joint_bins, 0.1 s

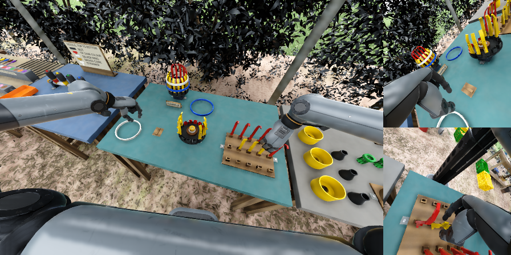R joints 55 91 -67 120 111 -71 -110, 452 -303 117, 33 -6 -94, -75 59 -31, 10, tips 16 28 123, 25 65 125, 6 44 74, -13 40 66. L joints 36 103 -54 124 92 -30 1, 512 332 154, -1 0 -100, -84 55 0, 10, tips 17 -27 124, 25 -65 125, 6 -44 75, -13 -40 66. Torso joints 679. Base. Camera 124 8 618, 61 7 -79, 11 -99 0

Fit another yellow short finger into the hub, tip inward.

128 128 128 128 128 128 128 9 128 128 128 128 128 128 128 128 128 128 128 128 128 128 128 128 128 128 128 27 128 128 128 128 128 128 128 128 128 128 128 128 128 128 128 128
